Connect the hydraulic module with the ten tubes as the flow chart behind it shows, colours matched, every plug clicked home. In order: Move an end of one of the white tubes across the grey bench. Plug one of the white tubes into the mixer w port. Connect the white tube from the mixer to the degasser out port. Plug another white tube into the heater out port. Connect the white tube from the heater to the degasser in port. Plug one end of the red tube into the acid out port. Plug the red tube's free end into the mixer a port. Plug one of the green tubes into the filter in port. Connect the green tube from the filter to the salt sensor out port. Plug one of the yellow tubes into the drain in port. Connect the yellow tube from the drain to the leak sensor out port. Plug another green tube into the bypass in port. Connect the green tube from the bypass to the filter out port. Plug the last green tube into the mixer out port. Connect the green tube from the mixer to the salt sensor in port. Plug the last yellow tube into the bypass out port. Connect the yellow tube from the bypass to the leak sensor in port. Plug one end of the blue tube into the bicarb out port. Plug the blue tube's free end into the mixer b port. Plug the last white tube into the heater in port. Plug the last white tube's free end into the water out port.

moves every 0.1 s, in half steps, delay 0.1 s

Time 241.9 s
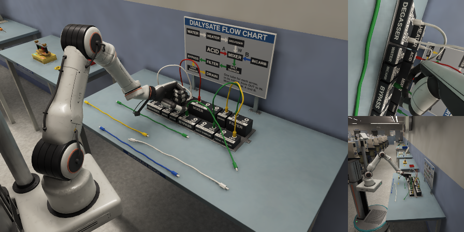C535 R510686538587541472527510596000t527556655i528575657m509565588r486562579l468560571e426572462

Rt498490500i497512500m500499510r500498509l502496510
Rt498489500i497513500m500498512r500497511l501498507
Rt498490501i497511501m500500504l500499503
Rt499496500i498507500m500500503l500500502
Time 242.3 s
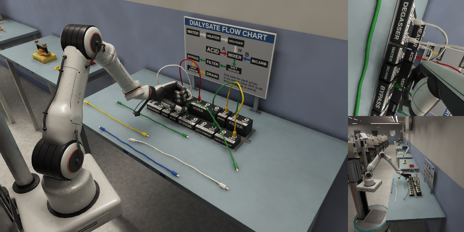C535 R510685538587541472527510596004t525548654i525585656m509562599r486558589l470556580e427572461

Rt500499500m499500503r500500502l500500502
Rm499500503l500500503
Rm500500503
Rt500501500i499500500
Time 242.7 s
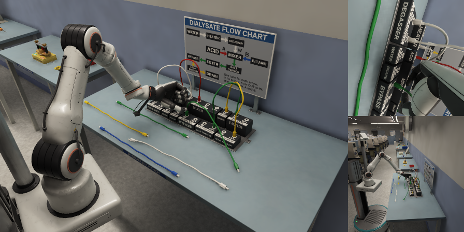C535 R510685538587541472527510596011t524544655i524592656m509561604r486557593l469556583e427572461

Ri500499500l501499501
Ri500498500
R498498498i500497500
R488496502
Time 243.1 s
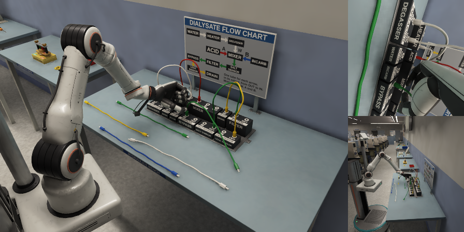C535 R510686538587541472527510596010t524545655i525591656m509562605r486557594l470555585e427572461

R474490505i500498500
R458480503
R446468497i500499500
R445446477
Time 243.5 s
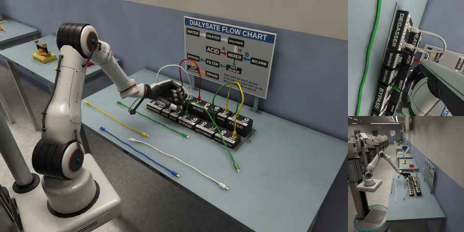C535 R503683539587541472527510596008t524545655i525588657m509562605r486557594l470555585e424570461

R453430457
R487454462502502500500
R525498477504506500500
R535522461512522496500
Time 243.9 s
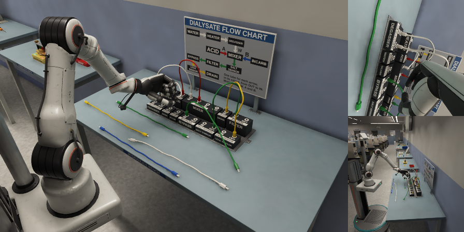C535 R497673532587542472527508596008t524545655i525588657m509562605r486557594l470555585e418563450

R522518433526538493500
R498494416534546489500
R482466418534548487500
R478454429534552485500
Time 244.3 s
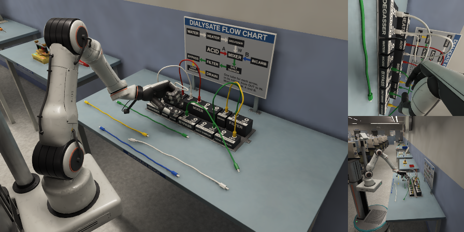C535 R500674518579545458551488585008t524545655i525588657m509562605r486557594l470555585e419564453

R483454444534554485500
R489458456532554487500
R493458464530554489500
R491456468530556489500
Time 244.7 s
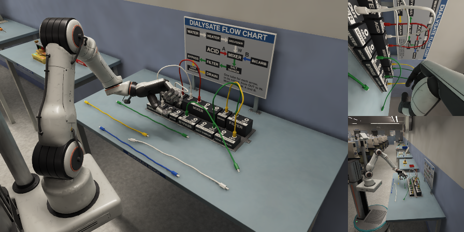C535 R496665506565551444576463553008t524545655i525588657m509562605r486557594l470555585e417564453

R489454468530556489500
R487450464530556489500
R485446460530554487500
R485448456530554487500
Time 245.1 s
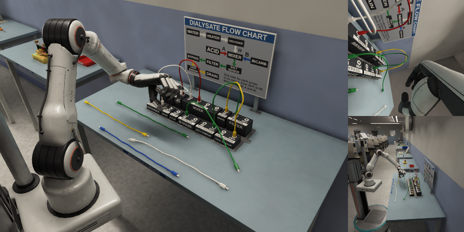C535 R492656498544563436586449509008t524545655i525588657m509562605r486557594l470555585e418565454

R483454454532554487500
R483462454532554487500
R483470456530554489500
R489482466522546491500
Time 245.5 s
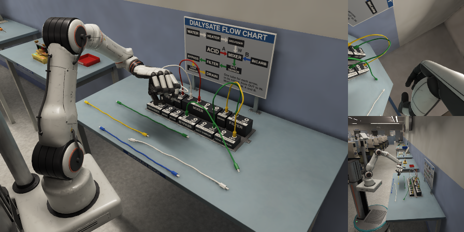C535 R487648489526576440575445463008t524545655i525588657m509562605r486557594l470555585e419563451

R493492476516534492500
R496498486508518496500
hold
hold
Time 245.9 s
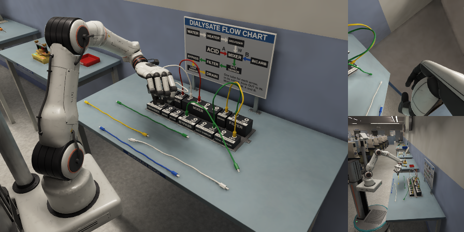C535 R485647486517581444563447443008t524545655i525588657m509562605r486557594l470555585e422563450

hold
R500500496500502500500 B501498500
B505492500
R500498496 B510482500
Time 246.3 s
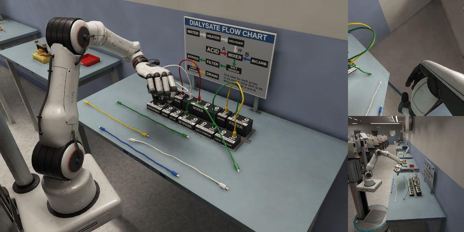C535 R486647485517581443563447443008t524545655i525588657m509562605r486557594l470555585e422563451

B516472500
B521463500
B525456499
B528451499
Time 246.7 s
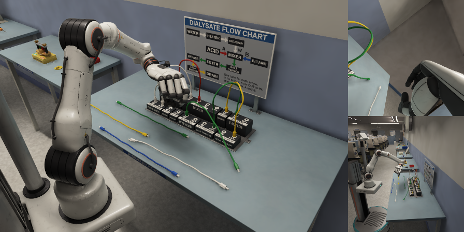C535 R500647479517581444563447443008t524545655i525588657m509562605r486557594l470555585e434563445

B531446499
B533444500
B533443500
B532444499
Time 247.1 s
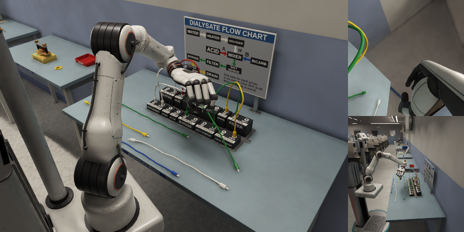C535 R525647467517581444563447443008t524545655i525588657m509562605r486557594l470555585e458563434

B529448499
B526453500
B523459500
B519467499
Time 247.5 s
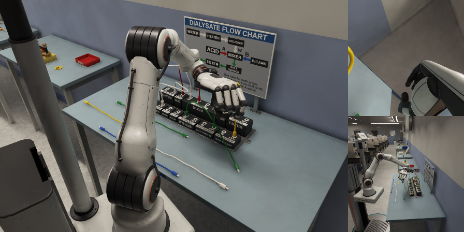C535 R547647456516581444563447443008t524545655i525588657m509562605r486557594l470555585e482563422

B514476499
B509486500
hold
hold
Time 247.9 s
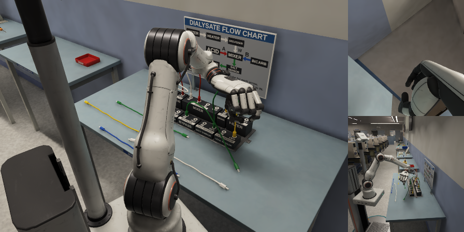C535 R557647451516581444563448442008t524545655i525588657m509562605r486557594l470555585e493563417

hold
hold
hold
hold
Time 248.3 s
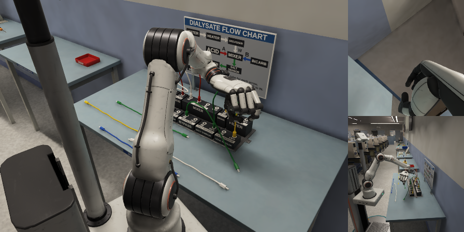C535 R557647452516581443562447443008t524545655i525588657m509562605r486557594l470555585e493563417

hold
R500500492506512498500
R500504486512524494500
R501516480516538490500
R499530478520550489500
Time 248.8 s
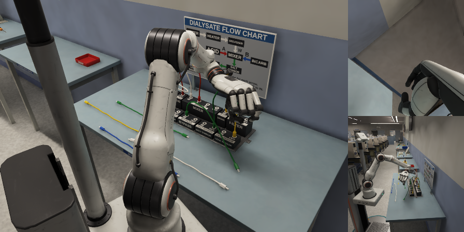C535 R557647451513583446556449435008t524545655i525588657m509562605r486557594l470555585e495564417

R501546480520556487500
R498554482518556488500
R496558484516558488500
R496554488514558488500
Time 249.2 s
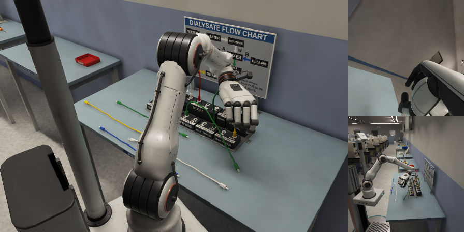C535 R556657447502590455520456412008t524545655i525588657m509562605r486557594l470555585e503568421

R498548494512558490500
R498542500512558490500
R500538506512558490500
R500536510510558492500
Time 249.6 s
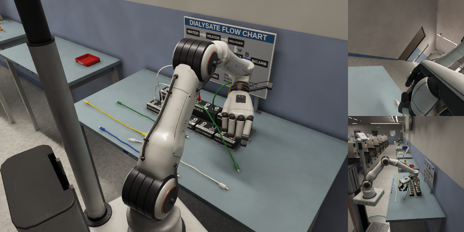C535 R555669447493593465476464410008t524545655i525588657m509562605r486557594l470555585e512574424

R504536514508560494500
R505536520506560494500
R505540526506560494500
R503546528506558494500
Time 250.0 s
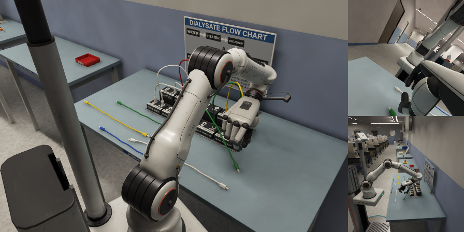C535 R555678451485595474436470429008t524545655i525588657m509562605r486557594l470555585e522581424

R501552528506550494500
R497554526506540496500
R493546520506524498500
R494536510506510498500
